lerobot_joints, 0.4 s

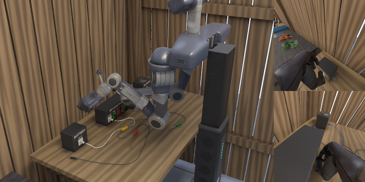R joints -21 23 -13 61 -38 -90 135, 520 -134 32, 40 -2 -92, -4 -100 0, 0, tips 15 36 106, 18 56 109, 7 45 63, -10 43 56, -22 42 51. L joints -48 20 54 115 -32 -82 56, 500 259 242, 43 -19 -88, -42 -91 0, 12, tips 18 -28 106, 18 -66 108, 6 -44 74, -9 -40 66, -21 -39 60. Torso joints 713. Base. Camera -475 1344 1048, 47 -77 -44, -86 -51 -1
{"right_j1.pos": -21.1, "right_j2.pos": 23.0, "right_j3.pos": -12.5, "right_j4.pos": 60.9, "right_j5.pos": -37.8, "right_j6.pos": -89.6, "right_j7.pos": 135.0, "right_grip.pos": 0, "right_thumb_x.pos": 15.4, "right_thumb_y.pos": 35.7, "right_thumb_z.pos": 105.8, "right_index_x.pos": 18.5, "right_index_y.pos": 55.6, "right_index_z.pos": 108.6, "right_middle_x.pos": 6.8, "right_middle_y.pos": 45.3, "right_middle_z.pos": 63.0, "right_ring_x.pos": -9.9, "right_ring_y.pos": 43.4, "right_ring_z.pos": 56.0, "right_little_x.pos": -22.1, "right_little_y.pos": 41.7, "right_little_z.pos": 51.3, "left_j1.pos": -48.0, "left_j2.pos": 20.1, "left_j3.pos": 53.7, "left_j4.pos": 115.1, "left_j5.pos": -32.5, "left_j6.pos": -82.0, "left_j7.pos": 55.7, "left_grip.pos": 12, "left_thumb_x.pos": 17.6, "left_thumb_y.pos": -28.0, "left_thumb_z.pos": 106.1, "left_index_x.pos": 17.7, "left_index_y.pos": -65.7, "left_index_z.pos": 108.0, "left_middle_x.pos": 5.8, "left_middle_y.pos": -43.5, "left_middle_z.pos": 74.0, "left_ring_x.pos": -9.4, "left_ring_y.pos": -40.3, "left_ring_z.pos": 65.6, "left_little_x.pos": -21.0, "left_little_y.pos": -38.6, "left_little_z.pos": 59.6, "t1.pos": 713.0, "forward.pos": 0.0, "left.pos": 0.0, "turn_left.pos": 0.0}

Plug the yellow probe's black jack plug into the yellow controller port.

{"right_j1.pos": -20.7, "right_j2.pos": 18.6, "right_j3.pos": -13.9, "right_j4.pos": 65.4, "right_j5.pos": -40.9, "right_j6.pos": -86.1, "right_j7.pos": 136.6, "right_grip.pos": 0, "right_thumb_x.pos": 21.3, "right_thumb_y.pos": 58.6, "right_thumb_z.pos": 89.8, "right_index_x.pos": 24.7, "right_index_y.pos": 31.7, "right_index_z.pos": 88.9, "right_middle_x.pos": 6.3, "right_middle_y.pos": 45.1, "right_middle_z.pos": 63.2, "right_ring_x.pos": -10.0, "right_ring_y.pos": 43.5, "right_ring_z.pos": 55.6, "right_little_x.pos": -21.1, "right_little_y.pos": 40.9, "right_little_z.pos": 50.9, "left_j1.pos": -48.2, "left_j2.pos": 19.9, "left_j3.pos": 53.8, "left_j4.pos": 115.4, "left_j5.pos": -32.3, "left_j6.pos": -82.1, "left_j7.pos": 55.8, "left_grip.pos": 12, "left_thumb_x.pos": 17.4, "left_thumb_y.pos": -27.6, "left_thumb_z.pos": 106.1, "left_index_x.pos": 17.6, "left_index_y.pos": -65.7, "left_index_z.pos": 108.0, "left_middle_x.pos": 5.7, "left_middle_y.pos": -43.7, "left_middle_z.pos": 73.6, "left_ring_x.pos": -9.5, "left_ring_y.pos": -39.8, "left_ring_z.pos": 65.4, "left_little_x.pos": -20.8, "left_little_y.pos": -38.6, "left_little_z.pos": 59.6, "t1.pos": 713.1, "forward.pos": 0.5, "left.pos": 0.0, "turn_left.pos": 0.0}
